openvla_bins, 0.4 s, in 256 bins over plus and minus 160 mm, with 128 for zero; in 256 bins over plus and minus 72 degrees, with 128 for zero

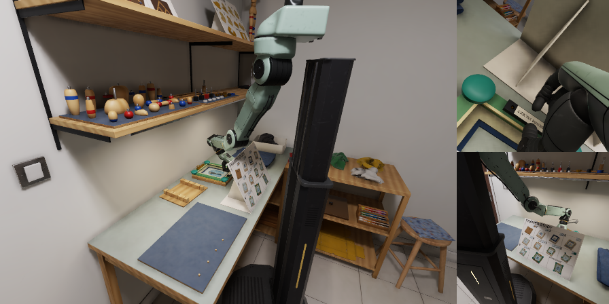R 16 149 1470, -2 92 39, 93 16 -34, 13, tips 23 32 129, 24 76 131, 8 54 77, -14 51 69. Base. Camera 741, 3 -93 -38

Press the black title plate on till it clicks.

138 121 120 123 130 132 79 125 118 136 126 138 134 128 127 135 129 127 134 128 128 128
